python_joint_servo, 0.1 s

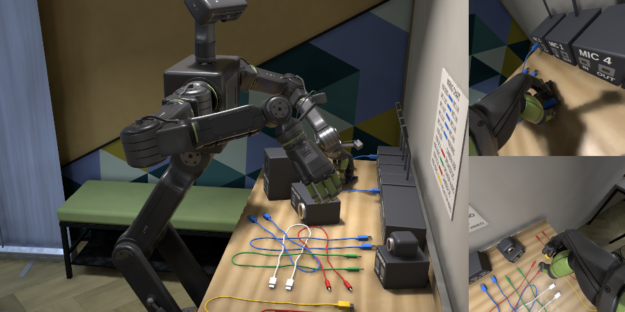R joints 93 96 -82 126 -108 71 -82, 417 -394 290, 29 46 -84, 60 -77 -22, 19, tips 15 30 125, 21 64 125, 4 64 125, -12 65 122, -27 67 109. L joints 63 52 -96 104 -147 90 -44, 457 333 15, 11 0 -99, -34 -94 -3, 27, tips 15 -25 124, 24 -68 125, 6 -67 125, -10 -40 66, -21 -39 59. Torso joints 460. Base. Camera 443 -1562 794, -20 92 -35, 98 21 0
right.servo_j([1.629, 1.672, -1.432, 2.197, -1.880, 1.245, -1.426])
right.gripper.move(0.019)
right.move_thumb(0.015, 0.030, 0.125)
right.move_index(0.021, 0.064, 0.125)
right.move_middle(0.004, 0.064, 0.125)
right.move_ring(-0.012, 0.065, 0.122)
right.move_little(-0.027, 0.067, 0.109)
left.servo_j([1.097, 0.914, -1.677, 1.817, -2.574, 1.577, -0.766])
left.gripper.move(0.027)
left.move_thumb(0.015, -0.025, 0.124)
left.move_index(0.024, -0.068, 0.125)
left.move_middle(0.006, -0.067, 0.125)
left.move_ring(-0.010, -0.040, 0.066)
left.move_little(-0.021, -0.039, 0.059)
torso.move(0.460)
base.move(0.000, 0.000, 0.000)

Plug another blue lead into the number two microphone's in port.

right.servo_j([1.629, 1.671, -1.432, 2.197, -1.880, 1.246, -1.425])
right.gripper.move(0.020)
right.move_little(-0.028, 0.067, 0.109)
left.servo_j([1.095, 0.914, -1.679, 1.813, -2.574, 1.573, -0.766])
left.gripper.move(0.028)
left.move_middle(0.006, -0.069, 0.126)
